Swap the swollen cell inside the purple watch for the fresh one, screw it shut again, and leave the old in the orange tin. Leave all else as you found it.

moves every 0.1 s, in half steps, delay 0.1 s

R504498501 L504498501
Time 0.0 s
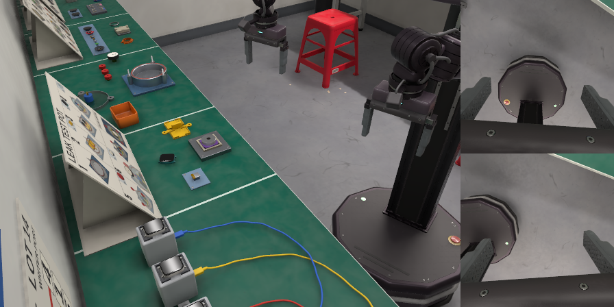C539 R521639521500600500424500565110e542515569 L582638421500600500424500564110e663613450

B503498503
B510492510
B519485520
L495502497 B528478530
B536472537
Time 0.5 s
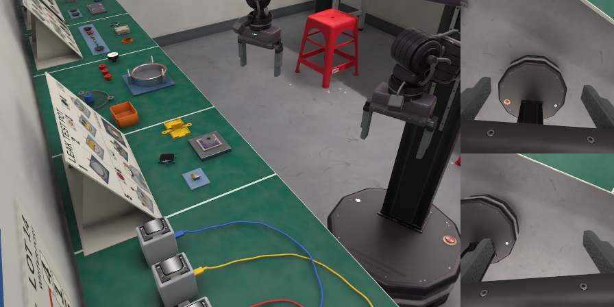C539 R515638514500600500421500561110e535516564 L580638417500600500421500561110e659613449

B543467544
B547464549
B550463551
B551462552
B549464551
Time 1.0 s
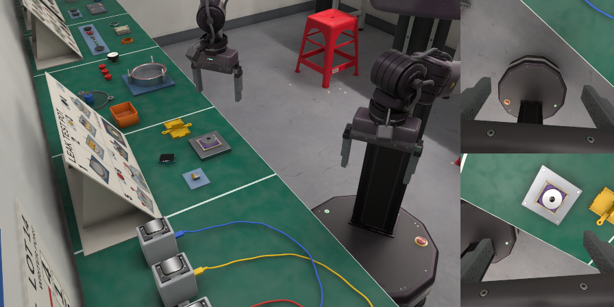C539 R484639480500600500411500546110e497516535 L565638396500600500411500546110e640613443

B546466548
B541469542
B534474536
B525480527
B517487518
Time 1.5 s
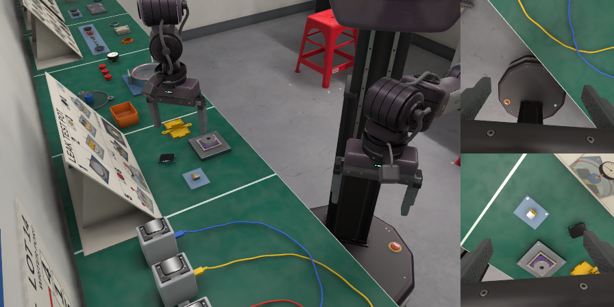C539 R463639444501600500405500531110e466515500 L557638375500600501405500531110e622613434

B507494508
hold
hold
hold
hold
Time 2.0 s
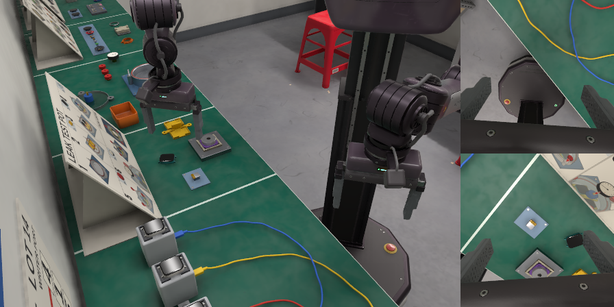C539 R461638441500600500404500529110e461515493 L557638374500600500404500528110e619613432

hold
hold
hold
hold
hold
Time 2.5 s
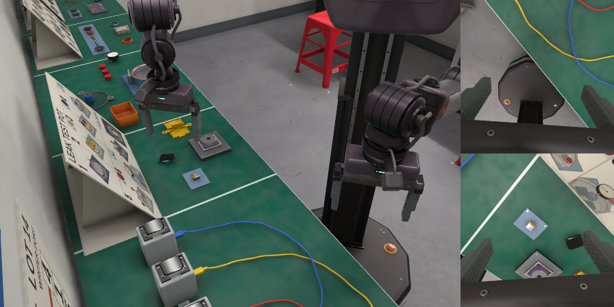C539 R461639440500600500404500529110e460515492 L556638373500600500404500528110e619613432

R507506514500510500460
R512514527500524500460
R518524545500538500460
R525532561500548502500
R531538573500558502460
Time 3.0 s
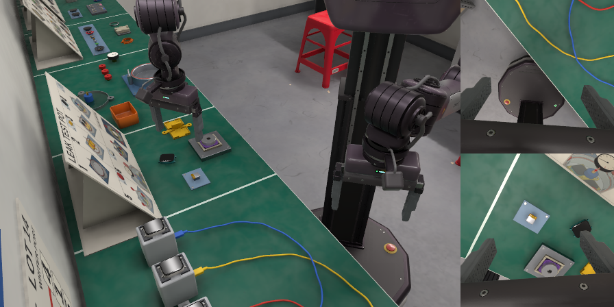C539 R463643447500600501413500549095e461515494 L556638373500600500404500528110e619613432

R532540577500564500466
R533544579500564500500
R534544577500564500500
R532542577500564500500
R530542577500562502500
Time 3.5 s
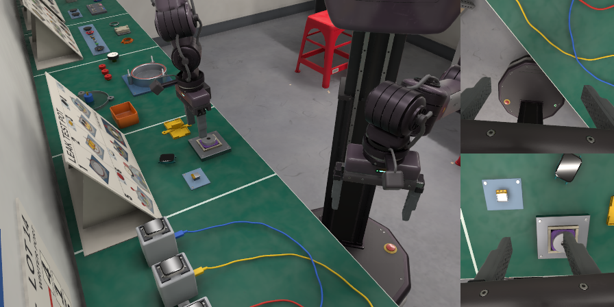C539 R472655469500600501457500590055e461516496 L556638373500600500404500528110e619613432

R526538565500554502500
R523532552498542500500
R513526532500526500500
R509522514500510500500
R505514505
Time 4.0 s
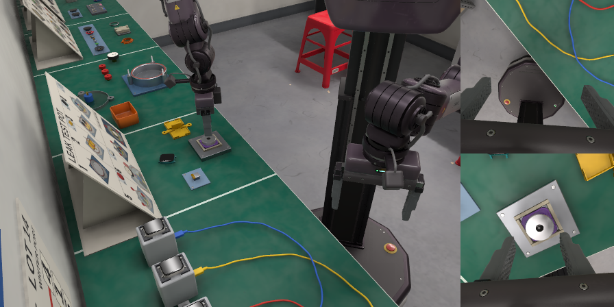C539 R477665482500600500496500600053e459522497 L556638373500600500404500528110e619613432

R502504502500500500500
R502498500
hold
hold
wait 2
R503496503
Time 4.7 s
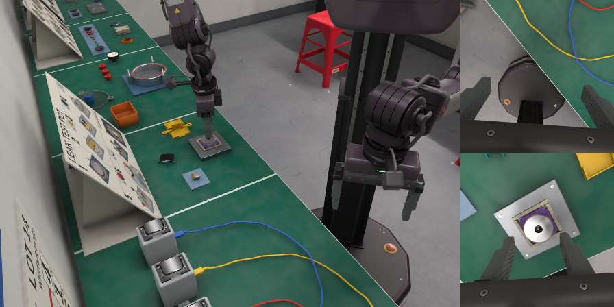C539 R477666482500600500496500600053e459524498 L556638373500600500404500528110e619613432

hold
hold
hold
R500512502
R498524502500500502500
R497532503
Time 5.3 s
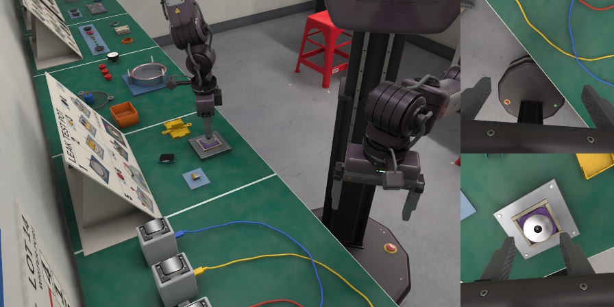C539 R477667483500600500496500600053e459525498 L556638373500600500404500528110e619613432

R499534504
R502528502
R502518500
R502508500
hold
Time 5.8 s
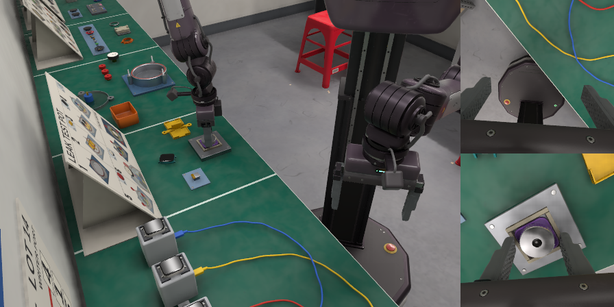C539 R477675483500600500496500600053e457534499 L556638373500600500404500528110e619613432

hold
R502500500500500500479
hold
hold
hold
R503498503
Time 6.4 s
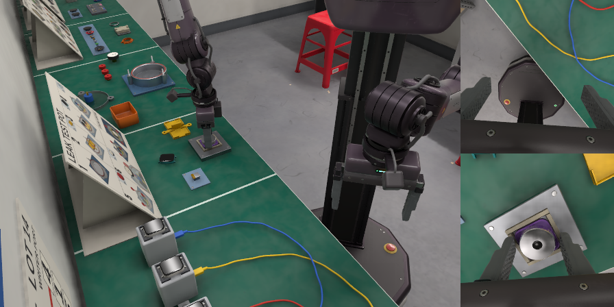C539 R476676483500600500496500600049e457534499 L556638373500600500404500528110e619613432

hold
R502498502500492500500
R502498500500454500500
R504498501500414500500
R504498501500394500500
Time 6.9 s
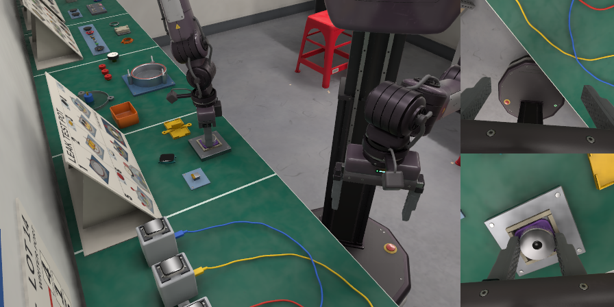C539 R476676483500600500481500598042e457534498 L556638373500600500404500528110e619613432

R504498501500390500500
R503498503500390500500
R503498503500392500500
R503498503500392500500
R503498503500390500500
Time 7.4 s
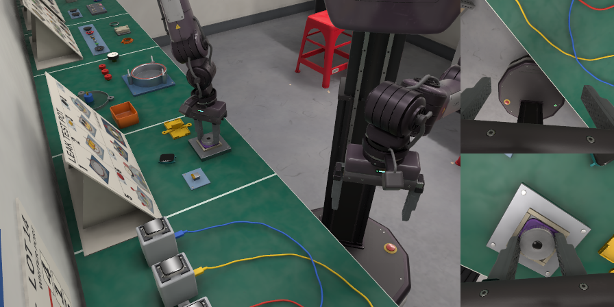C539 R476676483500600499406500535042e457534498 L556638373500600500404500528110e619613432

R503498503500390500500
R502498502500392500500
R502498502500392500500
R502498502500392500500
R502498502502392500500
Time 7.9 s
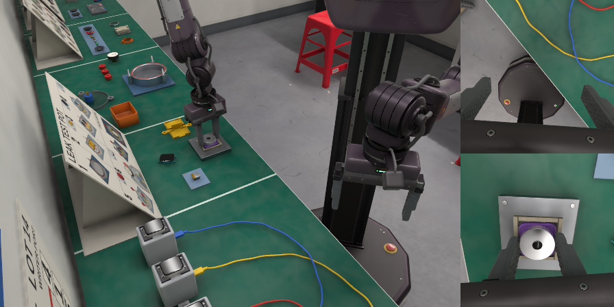C539 R477676483501600499423500436042e457534497 L556638373500600500404500528110e619613432

R502498502500392502500
R502498502500390500500
R502498502500390500500
R502498502500392500500
R502498502500392502500
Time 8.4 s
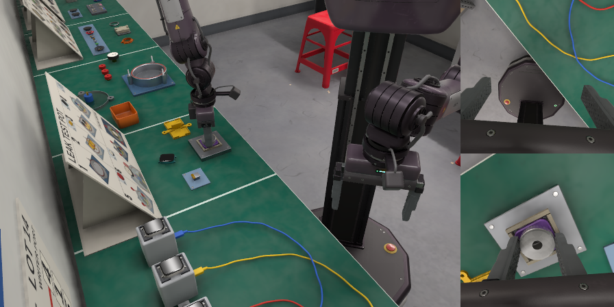C539 R477676483501600500517500401042e457533496 L556638373500600500404500528110e619613432

R502496502500392502500
R502498500500392500500
R502498500500390500500
R502498500500392500500
R502498500500392500500
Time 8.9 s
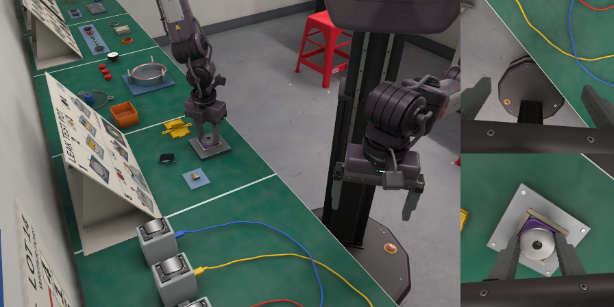C539 R477675483500600501594500465042e457533495 L556638373500600500404500528110e619613432

R502498500500392500500
R502498500500392500500
R502498500500392500500
R502498500500390500500
R502498500498398500511
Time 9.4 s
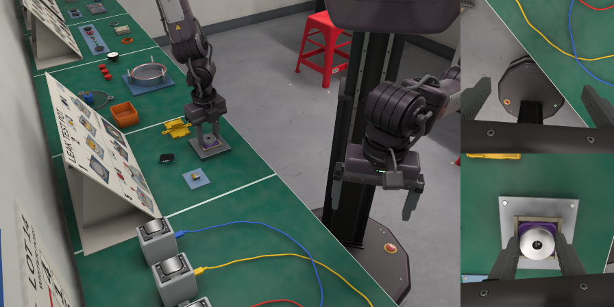C539 R476675483499600501577500563042e456533494 L556638373500600500404500528110e619613432

R504498501498438500500
R504498501500480500500
hold
R502498502
hold
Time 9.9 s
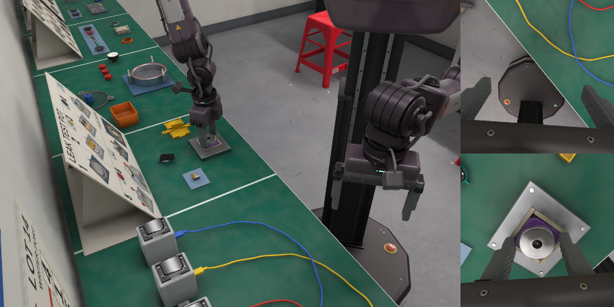C539 R477675483500600500538500592053e456533493 L556638373500600500404500528110e619613432

R502498502500508500500
R502498500500546500500
R502498500500588500500
R502498500500606500500
R502500502500608500500
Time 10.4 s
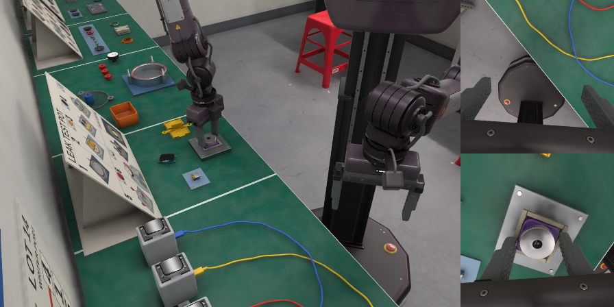C539 R476675483500600500568500573053e456533494 L556638373500600500404500528110e619613432

R502500502500608500500
R503498503500608500500
R504498501500608500500
R502498500500608500500
R502498500502608500500
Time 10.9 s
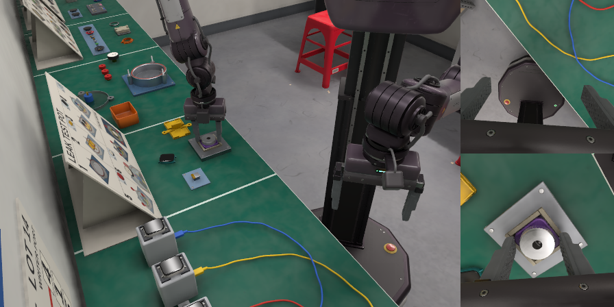C539 R477675483501600500598499478053e457533495 L556638373500600500404500528110e619613432

R502498500502608500500
R502498500500608502500
R503498503500608502500
R504500501500610500500
R502500502500608500500
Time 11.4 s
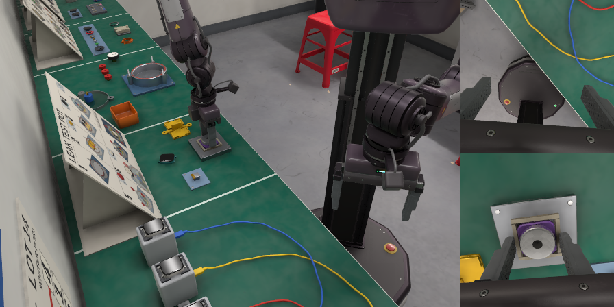C539 R477675483500600500530500405053e457533496 L556638373500600500404500528110e619613432

R500498500500608500500
R502498500500608500500
R502498500500608500500
R502498500500608500500
R503498503500608500500
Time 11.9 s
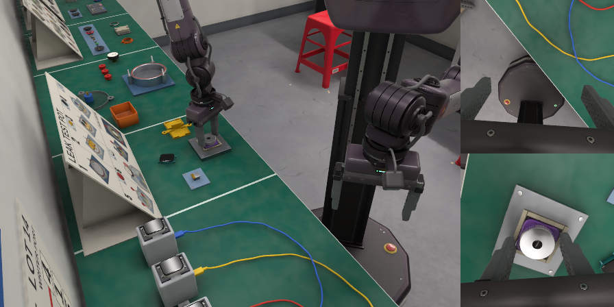C539 R477675483501600499433500426053e457533497 L556638373500600500404500528110e619613432

R502498500500608500500
R502498500502610500500
R502500502502608500500
R502500500500608500500
R502498502500608500500
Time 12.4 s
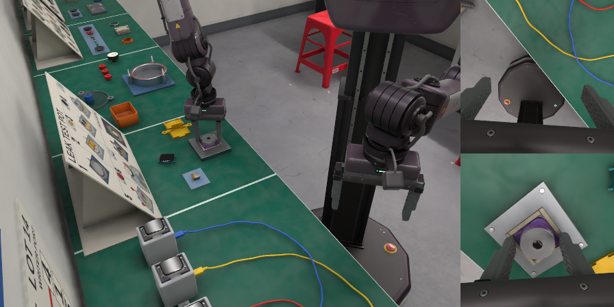C539 R477675483500600500402500521053e457533498 L556638373500600500404500528110e619613432

R502498502500608500500
R502498502500610500500
R502498500500610500500
R504498501500600500500
R504498501500560502500
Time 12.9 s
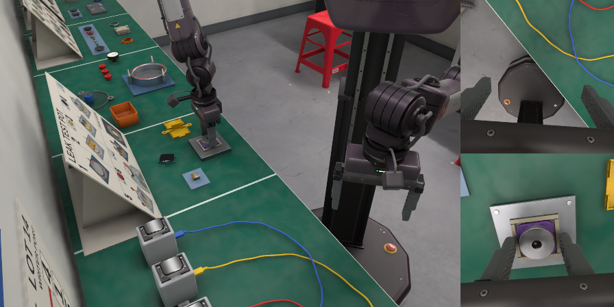C539 R476675483500600500470500595053e457533498 L556638373500600500404500528110e619613432

R502498500500522502500
hold
hold
R502500502500498500479
hold
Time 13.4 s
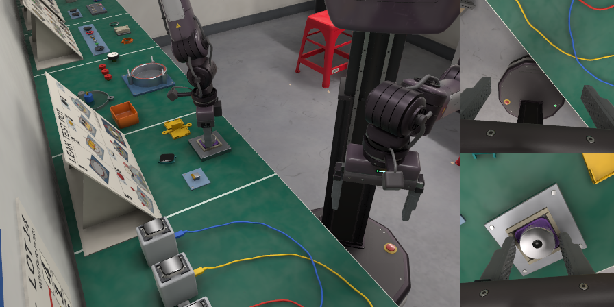C539 R477675483499600500497500600053e457534499 L556638373500600500404500528110e619613432

hold
hold
hold
hold
R502498500500492500500
R502498500500454500500
